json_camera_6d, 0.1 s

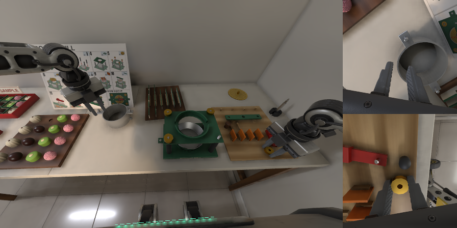R 377 138 437, 0 66 75, 23 73 -64, 27. L -296 -16 465, 0 65 76, 70 -54 46, 25. Base. Camera 1294, 0 -66 -75
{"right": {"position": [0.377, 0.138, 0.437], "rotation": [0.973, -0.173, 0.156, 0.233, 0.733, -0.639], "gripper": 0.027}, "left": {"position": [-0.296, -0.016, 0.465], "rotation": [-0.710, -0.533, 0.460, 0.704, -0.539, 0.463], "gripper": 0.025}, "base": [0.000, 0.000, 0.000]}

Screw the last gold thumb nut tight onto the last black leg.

{"right": {"position": [0.375, 0.130, 0.428], "rotation": [0.967, -0.189, 0.170, 0.254, 0.729, -0.635], "gripper": 0.000}, "left": {"position": [-0.296, -0.016, 0.465], "rotation": [-0.710, -0.533, 0.460, 0.704, -0.539, 0.463], "gripper": 0.025}, "base": [0.000, 0.000, 0.000]}
